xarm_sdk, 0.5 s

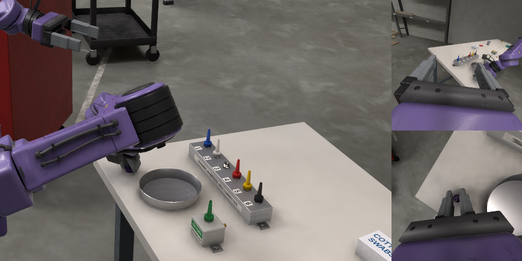R 461 103 19, 40 35 -85, 66 -75 1, 19. L 427 358 241, 74 -67 -10, -67 -74 0, 94. Camera -22 -1131 819, 41 78 -47, 90 -43 8
right.set_servo_cartesian([460.5, 103.1, 19.3, 179.7, -31.9, 41.6])
right.set_gripper_position(169)
left.set_servo_cartesian([427.0, 357.9, 241.2, -179.8, -84.0, -42.3])
left.set_gripper_position(850)

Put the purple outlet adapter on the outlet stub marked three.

right.set_servo_cartesian([470.8, 97.2, 80.9, 179.6, -32.0, 44.7])
right.set_gripper_position(0)
left.set_servo_cartesian([427.0, 358.0, 241.1, -179.7, -84.0, -42.3])
